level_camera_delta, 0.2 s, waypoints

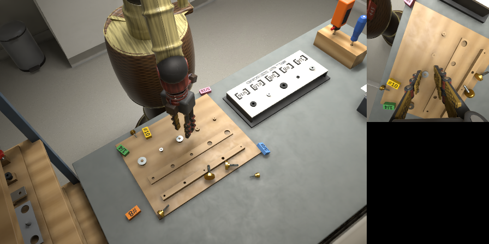R -78 819 560, 1 100 0, 86 -1 -51, 36. Base. Camera 891, -8 81 58, 100 9 0

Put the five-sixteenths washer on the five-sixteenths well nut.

R482506490500504501500 B500500500
